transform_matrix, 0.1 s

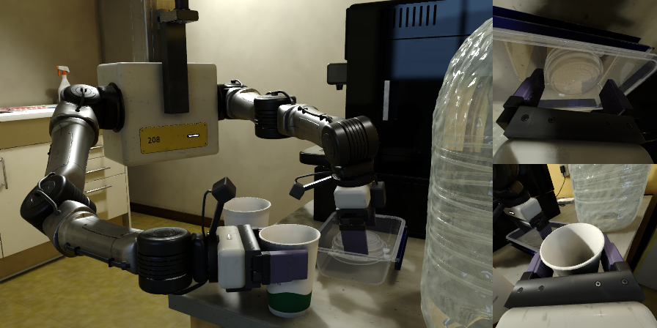R 754 -165 845, 49 87 -1, 87 -49 -1, 72. L 708 44 809, 2 21 -98, -50 85 17, 94. Base. Camera 1168 -543 1086, -79 58 -20, 59 81 -2
right matrix: 0.012 0.874 0.485 0.754 0.005 -0.485 0.874 -0.165 1.000 -0.008 -0.011 0.845; gripper: 0.072
left matrix: -0.864 -0.503 0.017 0.708 -0.489 0.847 0.206 0.044 -0.118 0.169 -0.978 0.809; gripper: 0.094
base: 0.000 0.000 0.000

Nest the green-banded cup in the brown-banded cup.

right matrix: 0.011 0.875 0.484 0.755 0.006 -0.484 0.875 -0.165 1.000 -0.007 -0.011 0.861; gripper: 0.071
left matrix: -0.866 -0.499 0.018 0.708 -0.485 0.850 0.206 0.041 -0.118 0.170 -0.978 0.823
